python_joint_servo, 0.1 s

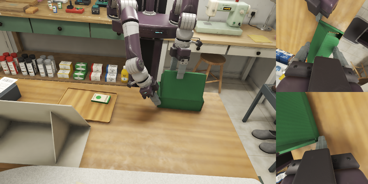R joints -18 67 25 43 47 45 -97, 558 91 863, 0 54 -84, 99 -14 -8, 0. L joints -4 25 23 96 0 29 -71, 487 162 1000, 13 -1 -99, -95 -27 -12, 80. Torso joints 771. Base. Camera 1263 18 1473, -78 -3 -62, -9 99 7
right.servo_j([-0.310, 1.168, 0.429, 0.751, 0.814, 0.781, -1.691])
right.gripper.move(0.000)
left.servo_j([-0.063, 0.428, 0.407, 1.668, 0.007, 0.502, -1.240])
left.gripper.move(0.080)
torso.move(0.771)
base.move(0.000, 0.000, 0.000)

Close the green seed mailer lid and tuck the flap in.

right.servo_j([-0.311, 1.169, 0.428, 0.751, 0.814, 0.782, -1.690])
left.servo_j([-0.063, 0.435, 0.445, 1.690, 0.005, 0.402, -1.248])
